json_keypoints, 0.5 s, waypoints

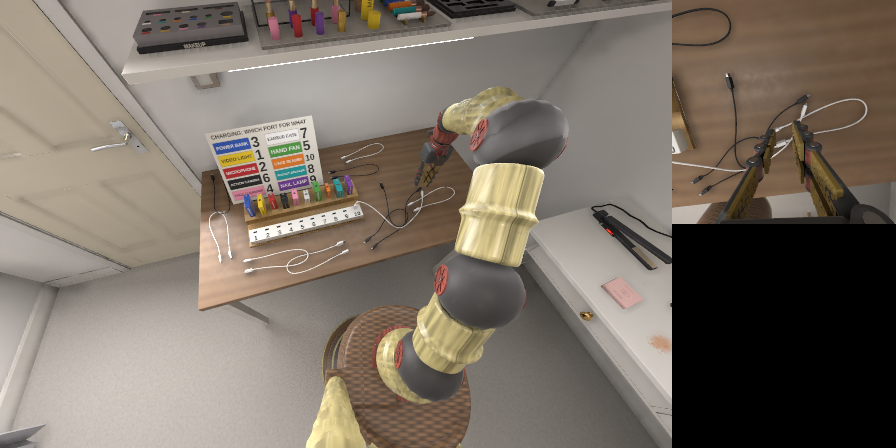R 670 -159 124, -1 1 -100, 17 -98 -1, 27. Base. Camera 46 190 828, 51 0 -86, 1 -100 0
{"arm": {"points": [670.5, -160.3, 243.8, 665.5, -136.2, 124.1, 673.5, -182.1, 123.6]}, "base": [0.0, 0.0, 0.000]}

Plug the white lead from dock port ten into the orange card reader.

{"arm": {"points": [678.5, -190.1, 220.7, 677.9, -166.6, 100.8, 677.9, -213.2, 100.7]}}
